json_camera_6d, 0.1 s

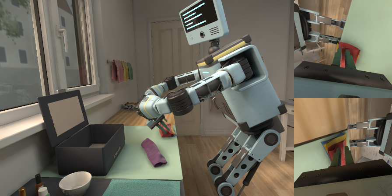R 127 168 1269, 71 71 0, 70 -70 -11, 13. L 118 194 1064, 71 68 17, -70 70 12, 13. Base. Camera 389, -5 -99 -14
{"right": {"position": [0.127, 0.168, 1.269], "rotation": [0.076, -0.081, 0.994, 0.702, -0.703, -0.111], "gripper": 0.013}, "left": {"position": [0.118, 0.194, 1.064], "rotation": [0.036, 0.210, -0.977, -0.702, 0.701, 0.125], "gripper": 0.013}, "base": [0.000, 0.000, 0.000]}

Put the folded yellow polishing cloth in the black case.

{"right": {"position": [0.124, 0.164, 1.268], "rotation": [0.075, -0.082, 0.994, 0.701, -0.704, -0.111], "gripper": 0.013}, "left": {"position": [0.116, 0.188, 1.062], "rotation": [0.036, 0.210, -0.977, -0.701, 0.702, 0.125], "gripper": 0.013}, "base": [0.000, 0.000, 0.000]}
